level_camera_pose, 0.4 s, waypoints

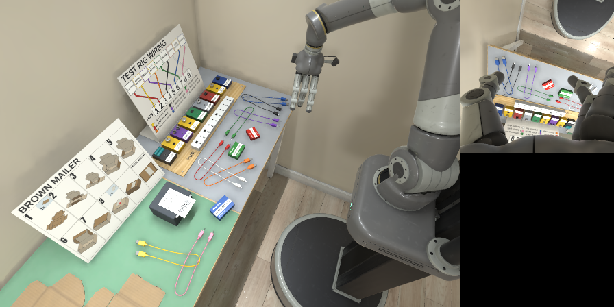R 291 730 836, 0 100 0, -20 0 -98, 129, tips 0 -79 176, 30 125 157, 0 74 178, -30 125 157. Base. Camera 1777, 0 82 58, 100 0 0
R573683459500600500480500402129t500500500i500500500m500500500r500500500 B500500500

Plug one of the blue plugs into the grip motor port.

R556683465500600500505500400101t500511500m500481500
